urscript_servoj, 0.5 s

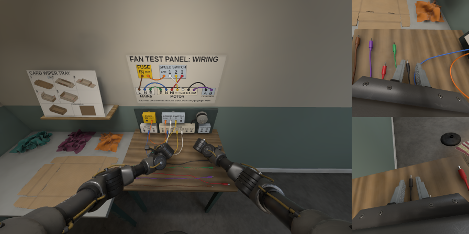R joints 38 10 -52 55 -5 -104 -51, 571 -298 896, -1 -71 -70, -100 1 0, 29. L joints 41 6 -76 62 32 -105 -84, 573 196 913, 23 67 -71, 95 -33 0, 27. Torso joints 936. Base. Head 0 40. Camera 136 0 1642, 77 0 -64, 0 -100 0
servoj([0.6687, 0.1776, -0.9056, 0.9679, -0.0898, -1.8130, -0.8959]) # right
rq_move(189) # right
servoj([0.7115, 0.1023, -1.3211, 1.0778, 0.5591, -1.8252, -1.4681]) # left
rq_move(192) # left
set_torso([0.936])
set_base([0.000, 0.000, 0.0000])
set_head([0.0002, 0.6990])

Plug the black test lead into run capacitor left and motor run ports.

servoj([0.6689, 0.1789, -0.9057, 0.9687, -0.0908, -1.8109, -0.8971]) # right
servoj([0.7071, -0.0047, -1.2555, 0.8492, 0.6322, -1.7813, -1.4743]) # left
set_base([0.000, 0.000, 0.0001])
